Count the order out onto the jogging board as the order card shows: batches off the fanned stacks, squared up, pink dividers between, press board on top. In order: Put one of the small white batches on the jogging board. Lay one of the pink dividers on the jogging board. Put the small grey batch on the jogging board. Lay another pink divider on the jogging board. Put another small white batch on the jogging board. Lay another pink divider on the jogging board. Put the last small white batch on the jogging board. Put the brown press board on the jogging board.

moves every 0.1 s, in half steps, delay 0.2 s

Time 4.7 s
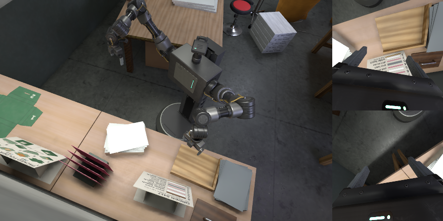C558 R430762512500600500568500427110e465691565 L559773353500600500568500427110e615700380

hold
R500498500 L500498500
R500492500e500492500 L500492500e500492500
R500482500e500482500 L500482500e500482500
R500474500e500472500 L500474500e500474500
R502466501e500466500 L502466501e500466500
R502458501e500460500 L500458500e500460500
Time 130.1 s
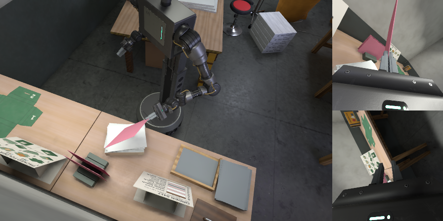C558 R422797560433550445539586532022e484745656 L491770392427495432448440560001e598766466

L546518481512468516500
L548518481512468516500
L551520482512468516500
L555522484512466516500
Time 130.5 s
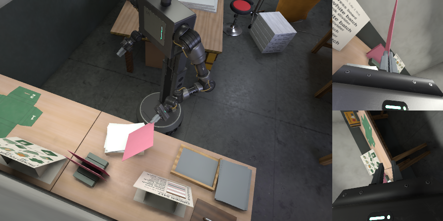C558 R422797560433550445539586532022e484745656 L500773388445495416443429541001e592771477

L559524485514466517500
L564526484513466519500
L565530485511466518500
L567532485512464516500
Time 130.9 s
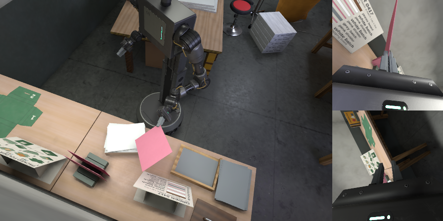C558 R422797560433550445539586532022e484745656 L512778384467499406445419520001e585775487

L567532487512466516500
L568532490512466516500
L570536490512466516500
L570538490512466516500
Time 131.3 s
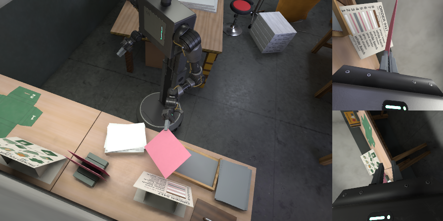C558 R422797559433550445539586532022e484745656 L525785382490504401452412501001e577777493

L572542491510466516500
L572542491510466516500
L569544492510466516500
L568546492510466516500
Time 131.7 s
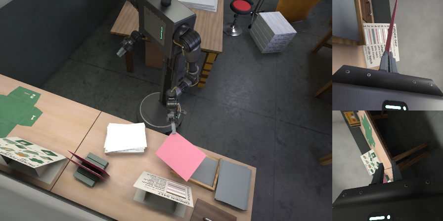C558 R422797560433550445539586532022e484745656 L540793380513513402465408484001e569779495

L563546492510468516500
L556540494509470513500
L540532498506478508500
L525520499503486505500
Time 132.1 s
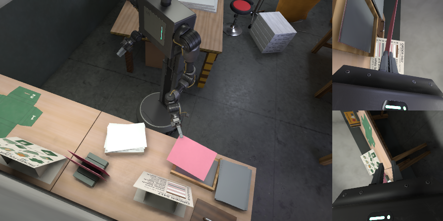C558 R422797560433550445539586532022e484745656 L553802378533522408480407471001e562780493

L513510500501492503500
L504502499
hold
hold
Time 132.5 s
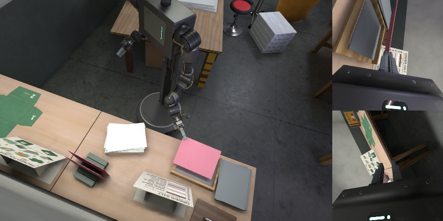C558 R422797560433550445539586532022e484745656 L558806378541526412487407467001e559781492

L503506499
L504514495496500499500
L507528492494502500500
L506538487493502502500
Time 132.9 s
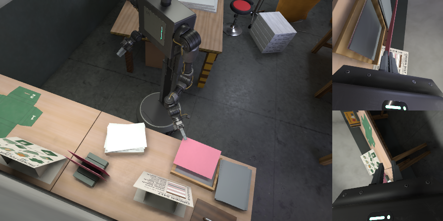C558 R422797560433550445539586532022e484745656 L558807377541525412487407467001e560781491

L509550486492500504500
L509554484491500503500
L509556484491500503500
L509552484491500503500
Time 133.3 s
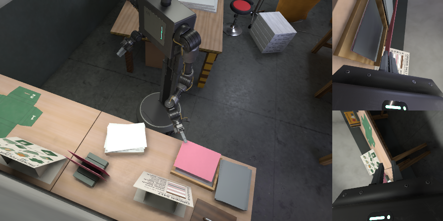C558 R422797560433550445539586532022e484745656 L560816374540521411488405473001e559781488

L509546486492500504500
L508536488495500503500
L505528491497500501500
L504522493497500501500
